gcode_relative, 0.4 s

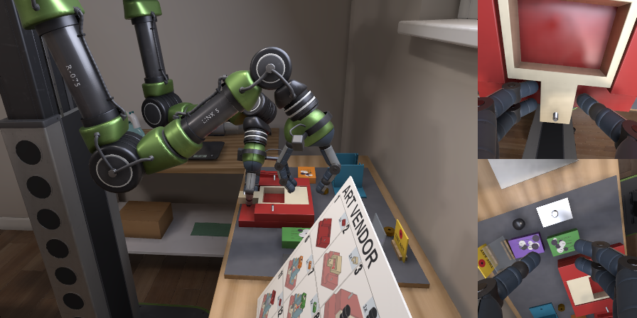R 524 -195 187, -1 0 -100, -98 21 1, 39, tips 0 -28 146, 12 27 147, -12 27 147. L 390 6 50, -11 1 -99, 0 -100 -1, 44, tips 0 31 145, 12 -30 146, -12 -30 146. Base. Camera 479 -817 506, -13 91 -39, 99 12 -5

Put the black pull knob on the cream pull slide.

T1 G91 G1 X63.2 Y-23.4 Z-71.0 A0.0 B0.0 C0.0 S38.5
T2 G91 G1 X0.7 Y3.8 Z39.5 A0.0 B0.0 C0.8 S49.2
T2 M100 (thumb) 0.0 2.8 0.5
T2 M100 (index) 0.0 -2.8 -0.1
T2 M100 (middle) 0.0 -2.7 1.0
